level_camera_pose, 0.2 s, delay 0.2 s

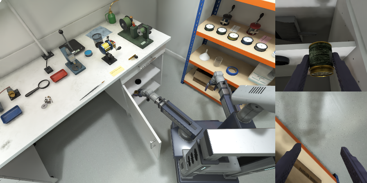R 644 1321 909, 0 100 0, -100 0 2, 80. L -127 1244 859, -56 67 48, -65 0 -76, 45. Camera 1736, -7 81 58, 100 9 0
R661830477500600500400500502080 L468811465444567548435500424045

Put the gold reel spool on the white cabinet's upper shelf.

L456810483449566556426500433039
